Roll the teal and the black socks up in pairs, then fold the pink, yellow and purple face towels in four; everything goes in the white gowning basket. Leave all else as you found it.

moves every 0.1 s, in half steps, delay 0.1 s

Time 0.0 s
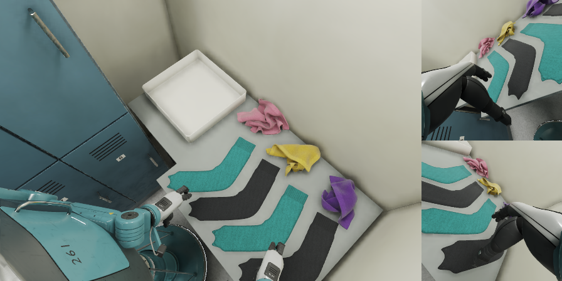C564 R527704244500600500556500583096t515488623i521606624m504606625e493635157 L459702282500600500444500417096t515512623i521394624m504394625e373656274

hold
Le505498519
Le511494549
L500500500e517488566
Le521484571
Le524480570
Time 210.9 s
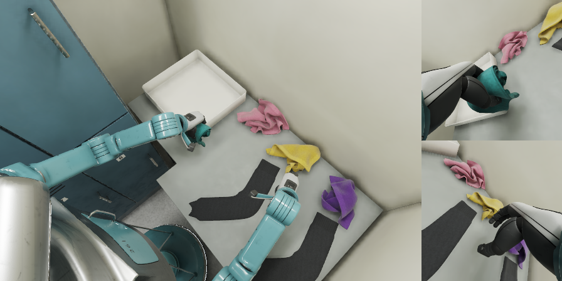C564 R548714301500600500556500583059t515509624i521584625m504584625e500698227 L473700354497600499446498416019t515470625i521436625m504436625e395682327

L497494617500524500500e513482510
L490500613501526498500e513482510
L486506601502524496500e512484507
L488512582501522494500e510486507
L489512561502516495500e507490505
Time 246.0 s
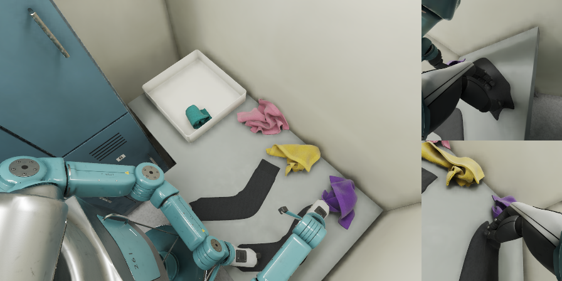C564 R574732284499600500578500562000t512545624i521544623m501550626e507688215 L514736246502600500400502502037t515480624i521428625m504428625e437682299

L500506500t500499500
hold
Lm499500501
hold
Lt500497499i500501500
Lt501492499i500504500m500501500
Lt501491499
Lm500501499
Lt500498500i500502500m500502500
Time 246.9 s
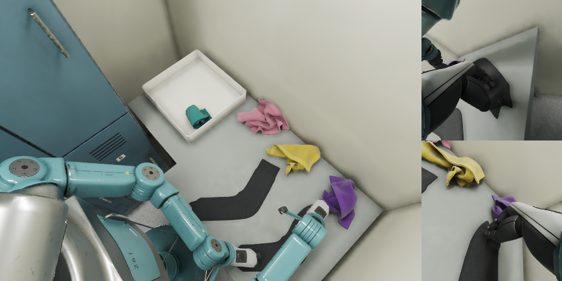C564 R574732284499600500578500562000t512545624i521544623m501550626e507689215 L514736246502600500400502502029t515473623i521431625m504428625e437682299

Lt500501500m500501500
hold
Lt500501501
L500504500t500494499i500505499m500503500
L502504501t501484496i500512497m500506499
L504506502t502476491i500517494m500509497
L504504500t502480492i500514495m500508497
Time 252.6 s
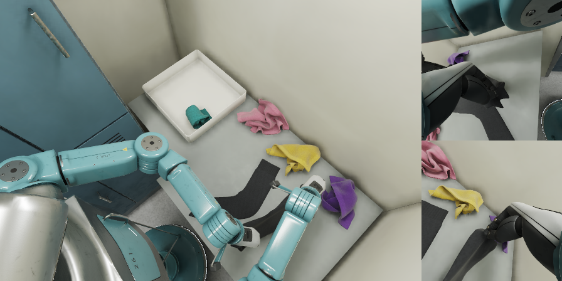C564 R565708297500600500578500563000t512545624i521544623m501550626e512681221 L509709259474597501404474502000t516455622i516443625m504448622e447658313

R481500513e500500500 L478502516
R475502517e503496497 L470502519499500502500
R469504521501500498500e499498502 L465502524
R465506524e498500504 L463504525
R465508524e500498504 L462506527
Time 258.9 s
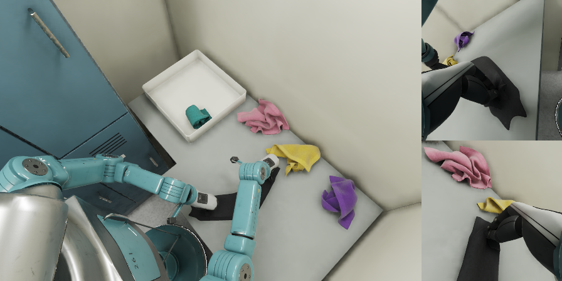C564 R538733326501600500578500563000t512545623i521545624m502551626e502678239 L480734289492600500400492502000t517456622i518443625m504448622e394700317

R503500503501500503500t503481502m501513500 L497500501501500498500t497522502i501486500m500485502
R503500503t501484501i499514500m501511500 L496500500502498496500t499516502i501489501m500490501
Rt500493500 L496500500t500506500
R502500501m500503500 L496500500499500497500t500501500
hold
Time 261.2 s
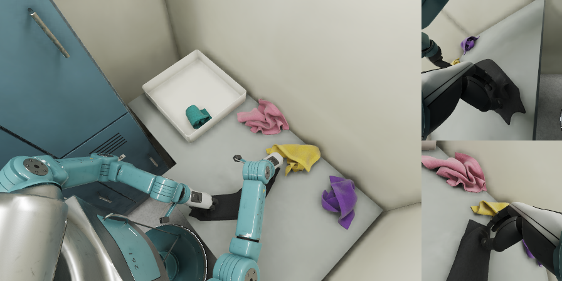C564 R540725324499600500578500563029t515525624i521569625m504569625e505676237 L478729289499600500400499502032t515477624i521430625m504429625e390700318

R502476490 L497486501
R501482494 L498488499
R500488496 L499492497501502498500
hold
R500498500 L500500500500500500500
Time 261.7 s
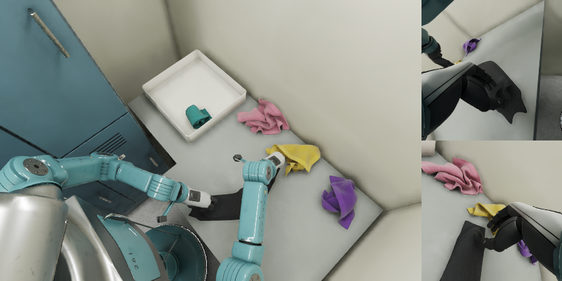C564 R540720322500600501578499563029t515525624i521569625m504569625e507676235 L477726289500600500400500502032t515477624i521430625m504429625e390699319

hold
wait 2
R502498496499500502500
R506494487500498504500e500510491
R512490477502494505500e495520482
R520488465502494505500e493528475
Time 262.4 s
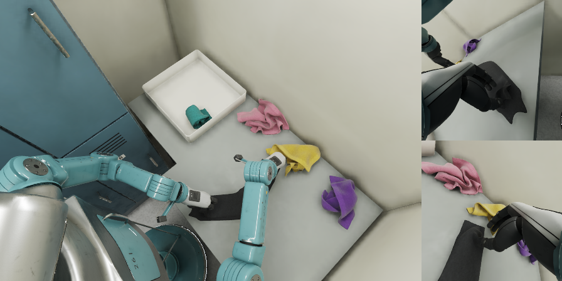C564 R541719321499600501578501563029t515525624i521569625m504569625e507677234 L477726289500600500400500502032t515477624i521430625m504429625e390700319

R530482452502494505500e492530468
R543482436503494503500e490534463
R556484418e488536458
R563488401e487536455
R565492391499500497500e484534456
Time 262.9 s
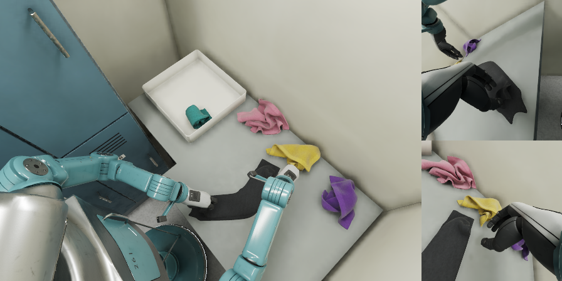C564 R550714307495600503574502567029t515525624i521569625m504569625e505685225 L477726289500600500400500502032t515477624i521430625m504429625e390700319

R562496388498502495500e484530456
R555498391496502494500e485526460
R542498405495504496500e488520468
R529500430495504496500e491514476
R516500459e495508487
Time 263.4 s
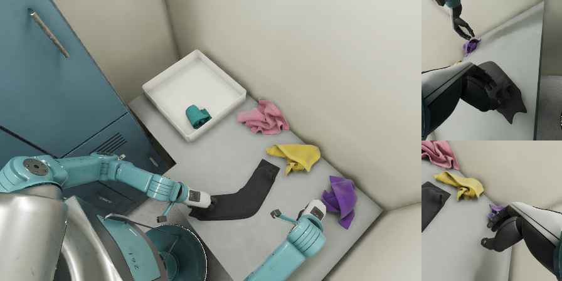C564 R565713278499600502575500566029t515525624i521569625m504569625e501693214 L477726289500600500400500502032t515477624i521430625m504429625e390700319

R507500484e498502495
hold
hold
hold
R500500500 L496502498
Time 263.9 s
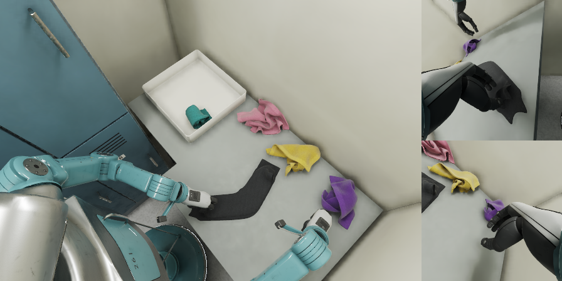C564 R567713273500600500576500565029t515525624i521569625m504569625e500694212 L477726289500600500400500502032t515477624i521430625m504429625e390700319

L492504499499498497500
L486508496500498496500
L485510495501496494500
L482514496501496494500
L486516498501496494500
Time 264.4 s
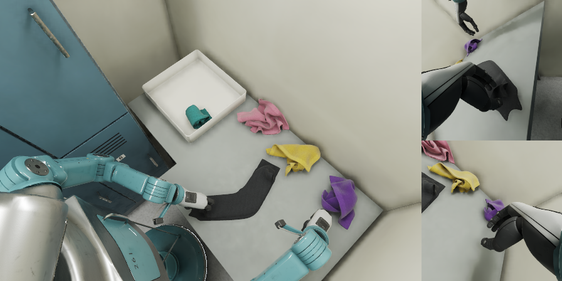C564 R567713273500600500576500565029t515525624i521569625m504569625e501694212 L474728288504600500400504500032t515477624i521430625m504429625e386700318

L490520498
L494522499
L497522501
L500522500
L500516500
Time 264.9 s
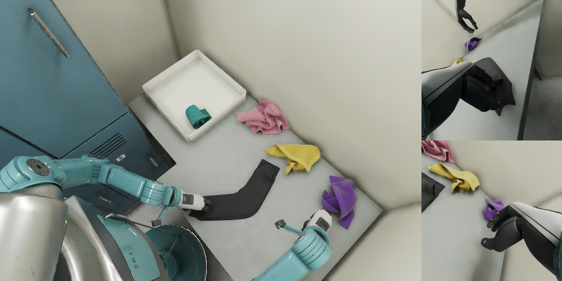C564 R567713273500600500576500565029t515525624i521569625m504569625e501694212 L472733288506600500400506499032t515477624i521430625m504429625e380701317

L500510500
L500506500
hold
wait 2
L500502500
L500504500
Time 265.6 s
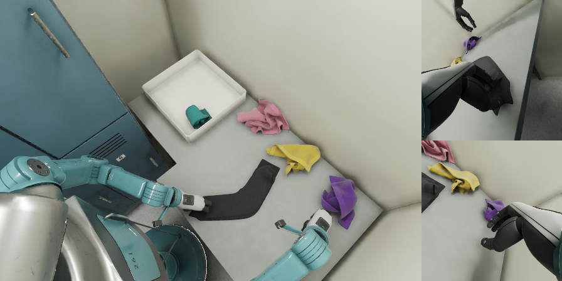C564 R567713273500600500576500565029t515525624i521569625m504569625e501694212 L472735288506600500400506499032t515477624i521430625m504429625e379701316

L500506500
L500506500
L500506500
Li500499500
hold
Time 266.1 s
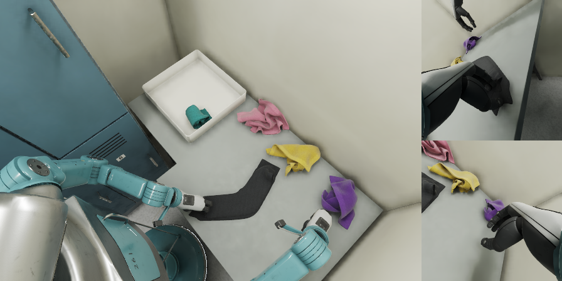C564 R567713273500600500576500565029t515525624i521569625m504569625e501694212 L473736288506600500400506499032t515477624i521430625m504430625e379701316

hold
Lt500496500i500504500m500505500
hold
L500506500t500496500i500504500m500505500
L502506501t500496500i500504500m500505500
Li500504500m500505500
L500506500t500497500i500504500m500505500
L500506500t500497500i500504500m500505500
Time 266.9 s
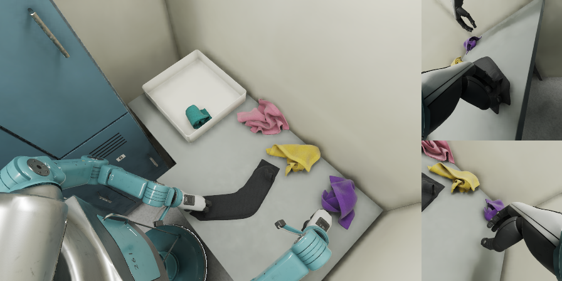C564 R567713272500600500576500565029t515525624i521569625m504569625e500694212 L473736288506600500400506499019t515471624i521436625m504437625e380701316

L500506500t500496500i500504500m500505500
L500506500t500496500i500504500m500505500
L502508501t500496500i500504500m500505500
Lt500496500i500504500m500505500
Lt500496500i500504500m500505500
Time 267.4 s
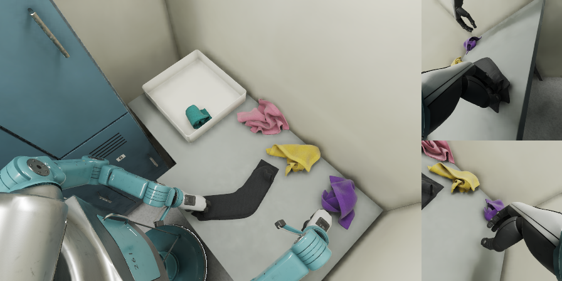C564 R567713272500600500576500565029t515525624i521569625m504569625e501694212 L474736288506600500400506499008t515466624i521442625m504444625e380701316

L499506502t500496500i500504500m500505500
L499508502t500495500i500505500m500505500
L500508500t500495500i500505500m500505500
Lt500494499i500505499m500504500
L497508501t500492500i500506499
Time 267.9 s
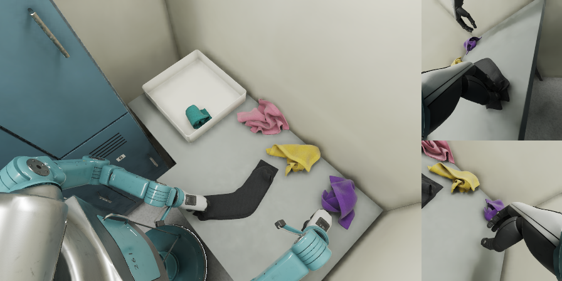C564 R567713272500600500576500565029t515525624i521569625m504569625e501694212 L475735288506600500400506499000t515463625i521448626m504450625e381701316

Lt501491497m501502499
Lt502480492i498512495m501506497
Lt503471486i497517492m501509495
L497506501t504471486i498519491m501509495
hold
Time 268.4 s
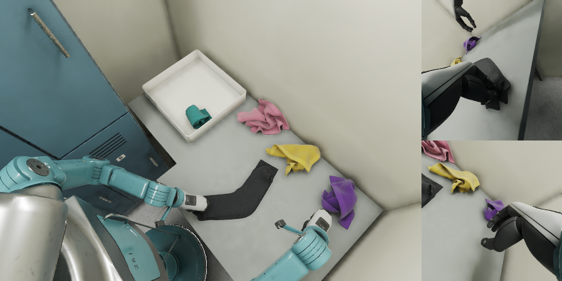C564 R567713272500600500576500565029t515525624i521569625m504569625e500694212 L474736288506600500400506499000t514456624i521451625m504454624e381701316

Lt505474487
hold
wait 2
L500498500500500504500
L502494501499500506500
L505488502500498511500
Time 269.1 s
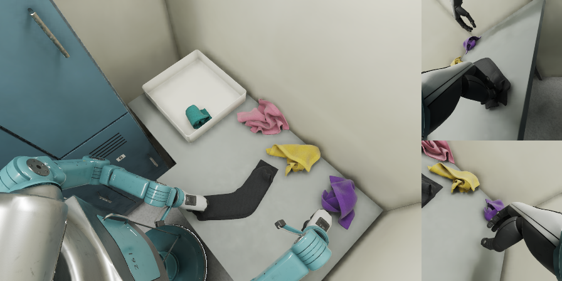C564 R567713272500600500576500565029t515525624i521569625m504569625e501694212 L474735288505600500400505499000t513454623i521451625m503455624e382701316

L508482501500498515500
L511478500500498520500
L513476501499498522500
L514480502498498523500
L517484501498500523500
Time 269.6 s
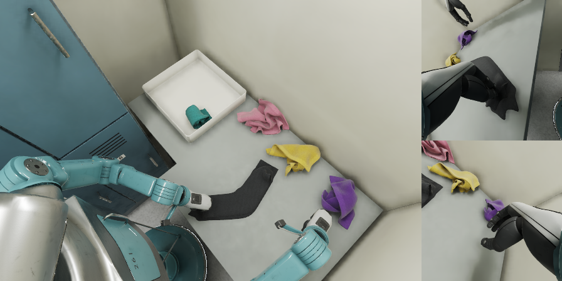C564 R567713273500600500576500565029t515525624i521569625m504569625e501694212 L476731288490600500401490497000t513454623i521451625m503455624e392701316

L518486499499500522500t502503501i500498500m501495501
L518486499499500522500e559480506
L517490501500500520500t502500500i500502499m501497500e555474513
L516494503501500518500t502491497i499508497m501501499e547474512
L513496501499500513500t501497498i500505498m500499500e535480509
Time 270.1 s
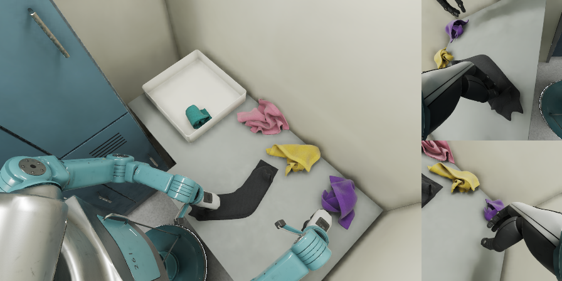C564 R567713273500600500576500565029t515525624i521569625m504569625e501694212 L480727288471596499404471497000t514456624i522448626m504451624e408696316

L509498500499500508500t500499499i500503499m500499501e523486508
L504500500t500500499e513492506
hold
L500500500500500500500
Lm499499500
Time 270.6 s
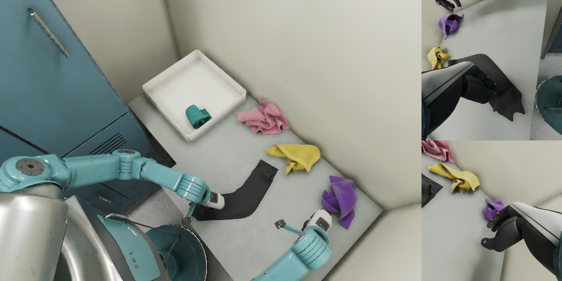C564 R567713273500600500576500565029t515525624i521569625m504569625e501694212 L481726288464593499407464497000t514456623i522448626m504451625e413693318

Lt500499500i500502500m499498501
L500500500501500498500t500508501i501494501m499490502
L498500499500500496500t500523502i501480502m499477503e493496512
L496500500499500493500t500528501i500472500m500473501
L493500501500502489500t500525500i500476499m501482499
L491500500501502487500i499486498m501487498
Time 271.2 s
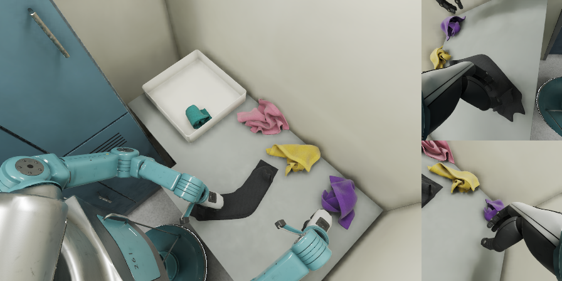C564 R567713273500600500576500565029t515525624i521569625m504569625e501694212 L481726288468595499405467497037t514479625i523426627m503427627e412692320

L489500500502502486500i499494499
L489500500500502485500i499498500
L487500499499502487500t501500500i499500500
L487500501499500487500m501500500
L485502500500500485500i499501499
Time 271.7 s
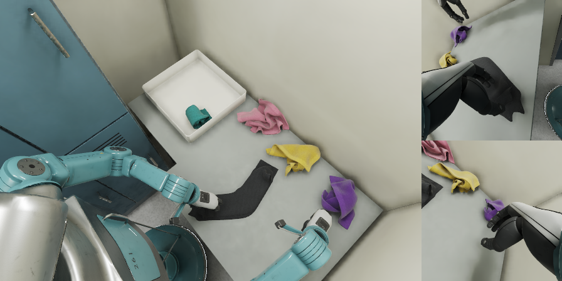C564 R567713273500600500576500565029t515525624i521569625m504569625e500694212 L479726288480598500402480499056t515489624i522417626m503418625e404695322

L484504502500500485500
L483506499500500485500
L485508500500500485500
L487510501501500487500
L489512500500500489500
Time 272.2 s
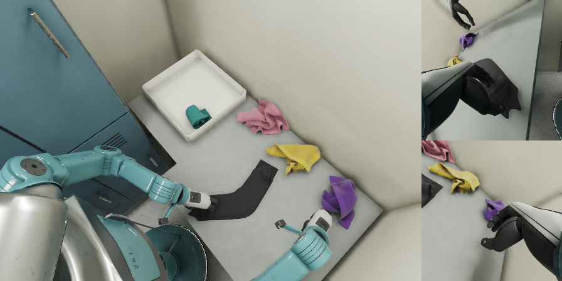C564 R567713273500600500576500565029t515525624i521569625m504569625e500694212 L475728288494600500400494499055t515489624i521418625m504418625e393697323

L492512499500500491500
L491516500501500494500
L493520501501500494500
L494522499501500494500
L496520500501500494500
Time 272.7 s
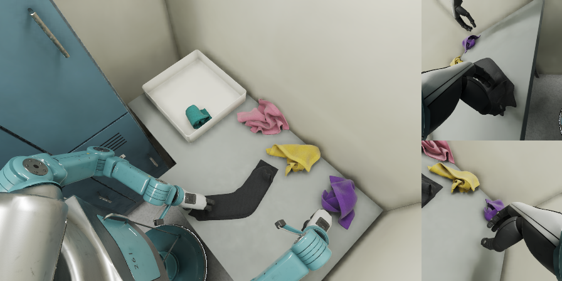C564 R567713273500600500576500565029t515525624i521569625m504569625e500694212 L473732288501600500400501499055t515489624i521418625m504418625e386698323

L498516499500500496500
L500510500
hold
L500502500
hold
hold
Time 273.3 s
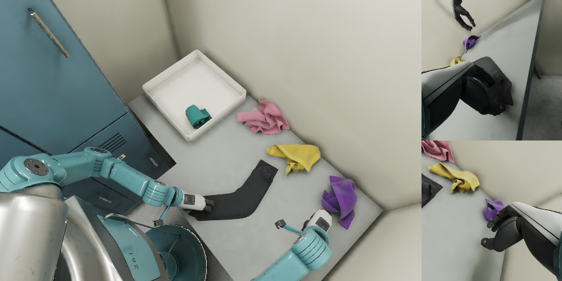C564 R567713273500600500576500565029t515525624i521569625m504569625e500694212 L473735288504600500400504499055t515489624i521418625m504418625e383698322

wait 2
L500502500
L500504500
L500506500
L500506500
L500506500
L500508500
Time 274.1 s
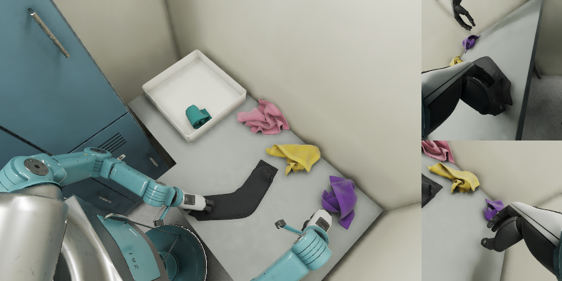C564 R567713273500600500576500565029t515525624i521569625m504569625e500694212 L473736288504600500400504499055t515489624i521418625m504418625e382698322

L500506500500500500500i500500501
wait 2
Lt500495500i500505500m500505500
hold
L500506500t500495500m500505500
Lt500495500i500506500m500505500
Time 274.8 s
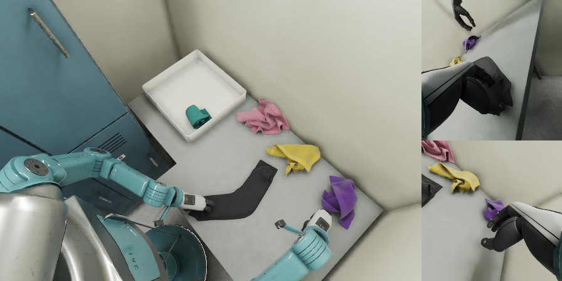C564 R567713272500600500576500565029t515525624i521569625m504569625e500694212 L473736288505600500400505499048t515486624i521422626m504422625e382698322

Lm500505500
Lt500496500i500506500m500505500
Lt500496500i500506500m500504500
Lt500496500i500506500m500504500
Lt500496500i500506499m500504500
Lt500496500i500507499m500504500
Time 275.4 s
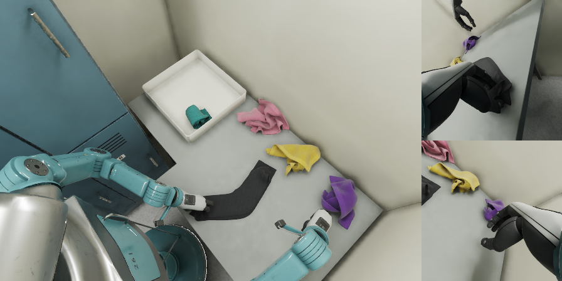C564 R567713272500600500576500565029t515525624i521569625m504569625e500694212 L473736288505600500400505499036t515480624i521429626m504429625e382698322

Lt500496500i500506500m500504500
Lt500496500m500504500
Lt500495500i500505500m500504500
Lt500495500i500506500m500504501
Lt500495500i500506500m500504501
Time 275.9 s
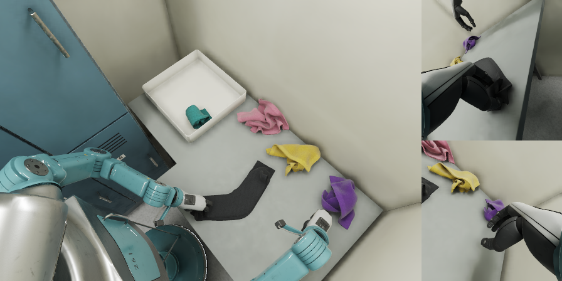C564 R567713272500600500576500565029t515525624i521569625m504569625e500694212 L473736288505600500400505499024t515475624i521436626m504435625e382698322

L497506501t500495500i500506500m500504500
Lt500495500i500507500m500505500
Lt500495500i500507499m500505500
Lt500495500i500508499m500505500
Lt500495500i500507499m500505500
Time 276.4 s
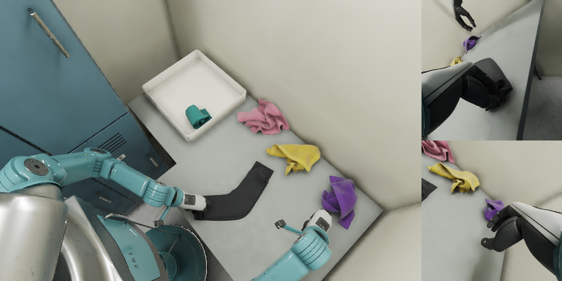C564 R567713272500600500576500565029t515525624i521569625m504569625e500694212 L473736288505600500400505499009t515468625i521444626m504442625e382698322

L497506501t500494500m500505500
Lt500493499i500501499m500505500
Lt501496499m500506500
Lm500504499
L500506500t501488497i499508498m500502498
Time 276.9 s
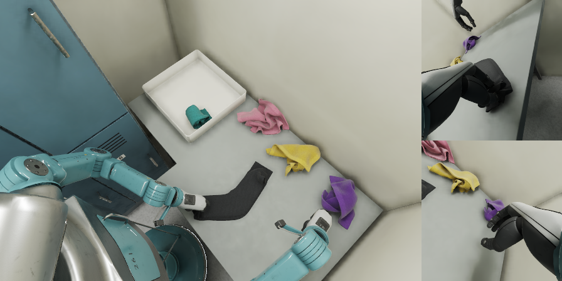C564 R567713272500600500576500565029t515525624i521569625m504569625e500694212 L473736288505600500400505499004t514466625i521447626m504448626e382698322

Lt502478493i499514495m500505497
L502506501t504469487i498520491m500508495
Lt504467485i498521490m500510495
L502506501
hold
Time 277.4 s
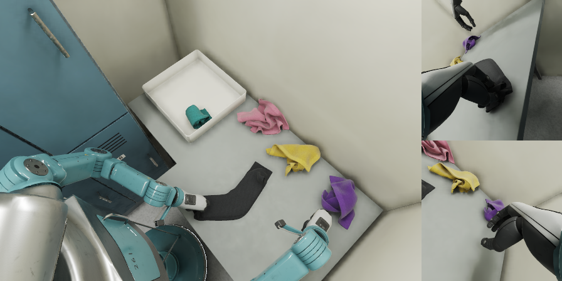C564 R567713272500600500576500565029t515525624i521569625m504569625e500694212 L474736288505600500400505499001t514465625i521449626m503448625e383698322

L502506501m502509495
Li498521490
L502506501
L502506501
L502506501
L502506501
L502504501
L502504501
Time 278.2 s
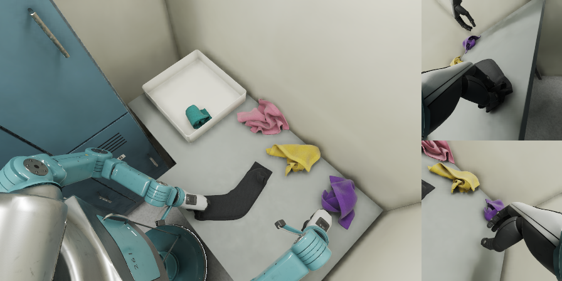C564 R567713272500600500576500565029t515525624i521569625m504569625e500694212 L474736288505600500400505499001t515465625i522449626m503449625e384698322

L504506500
hold
L502504501
L502504501
hold
hold
hold
L500506500
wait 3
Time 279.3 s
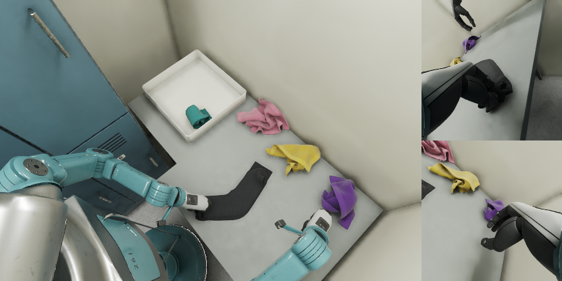C564 R567713272500600500576500565029t515525624i521569625m504569625e500694212 L475736288505600500400505499001t515465625i522449626m503449625e384698322

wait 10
L502500501500500504500
L502498501499498506500
L504496502500498511500
L505490502500498515500
L508484501500498520500
L509482500499498522500
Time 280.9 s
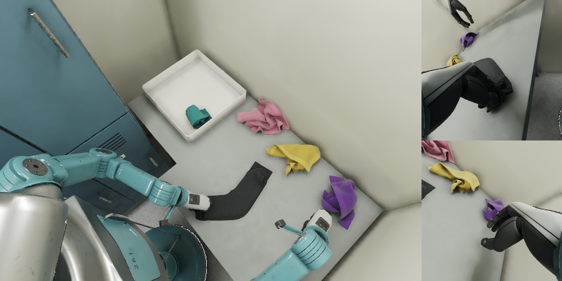C564 R567713273500600500576500565029t515525624i521569625m504569625e501694212 L475735288497600500400497498001t515465625i522449626m503448625e389698322

L511484500498498523500
L511486500498500523500
L513486501498500523500
L513488499498500523500
L515490500499500522500
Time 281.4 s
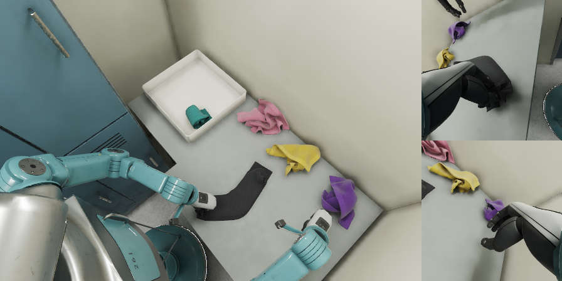C564 R567713273500600500576500565029t515525624i521569625m504569625e501694212 L477730289476597499403476497001t515465625i522449626m503448625e402696320

L517492501499500522500e554476502
L515494500500500524500e556466512
L515496500500500524500e553462513
L517500501499500522500e551464509
L517502501499500522500e549464504
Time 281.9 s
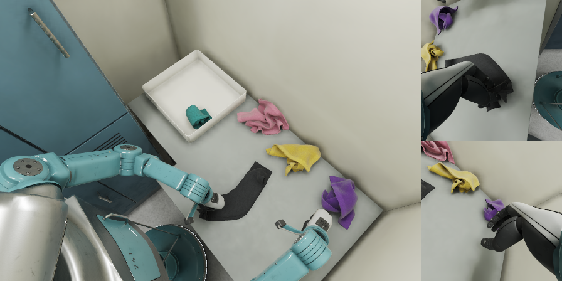C564 R567713273500600500576500565029t515525624i521569625m504569625e500694212 L481728288456590499410456497001t514465625i522450626m503449625e417689321

L519502502499500522500e548464499
L520502500499500522500e548466490
L519504502498500523500e548466486
L519504502498500523500e547462483
L519504502499500522500t504467485e547460482
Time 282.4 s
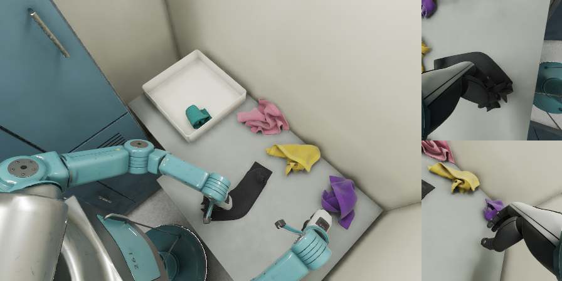C564 R567713273500600500576500565029t515525624i521569625m504569625e500694212 L485729289438579498421438497001t514465625i522450626m503449625e430679320

L518506499499500522500e547460477
L518510499499500522500e548460466
L519512502499500522500e549460454
L517514501498500519500e547464442
L514514502499500517500e542466435
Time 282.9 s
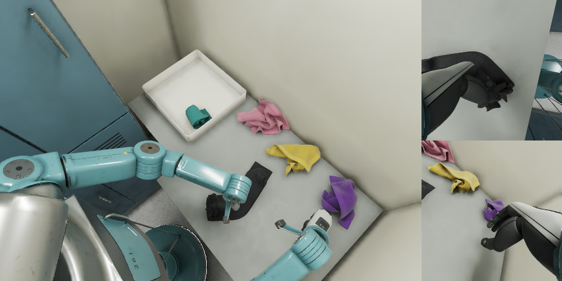C564 R567713273500600500576500565029t515525624i521569625m504569625e500694212 L489730289423564498436423498001t515465625i522450626m503449625e443669311

L508512501501500513500e534470438
L505506502501500507500e526476450
L504502502e515486472
Le507494490
hold
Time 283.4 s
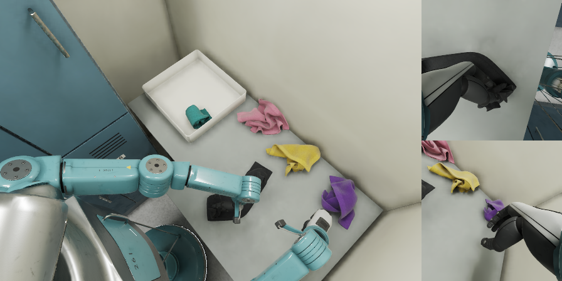C564 R567713272500600500576500565029t515525624i521569625m504569625e500694212 L491732289417556498444417498001t515465625i522450626m503449625e450661297

hold
hold
L504500502500498491500t504467486i497519491
L507500503499498482500t503477491i498511495m501502498
L509498504501498478500t501496497i499494500m501491500
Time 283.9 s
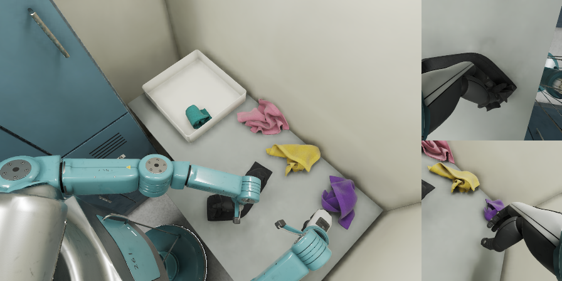C564 R567713272500600500576500565029t515525624i521569625m504569625e500694212 L492732289419558498442419498001t515465625i522450626m503449625e450662300

L509498500501500478500t501509499i500484501m501489500
L509496500501500478500t501512499i500482499m500484500
L508496501501500478500t501513501i500484499m500488501
L510496502501500478500t500506500i500493499
L511496500501500478500t500501500i500499500
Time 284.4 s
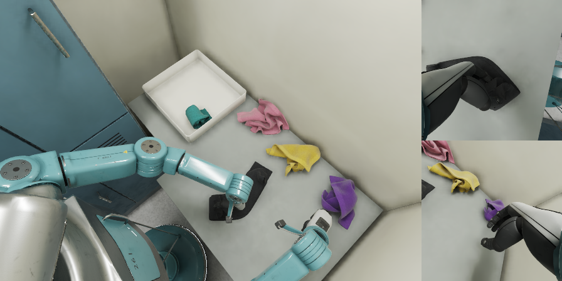C564 R567713272500600500576500565029t515525624i521569625m504569625e500694212 L495732289432573498427432497028t515475624i521432625m504433625e443665314

L511496500499500478500m500498500
L509496500501500478500m500499500
L509496500501500478500m500501500
L509496500500500480500
L506498501499500488500
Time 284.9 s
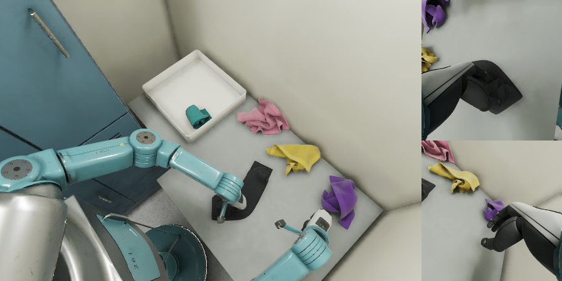C564 R567713273500600500576500565029t515525624i521569625m504569625e500694212 L498731289448585498415448497031t515476624i521430625m504429625e438667322

L502500501500500496500
hold
hold
hold
L500496500
L500490500501500498500
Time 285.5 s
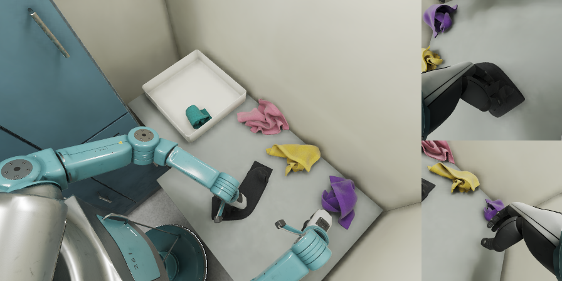C564 R567713273500600500576500565029t515525624i521569625m504569625e500694212 L499731289453588498412453497030t515476624i521430625m504431625e436668324

L502480501
L502474501500500496500
L502468501500500496500
L502466501501500494500
L502466501
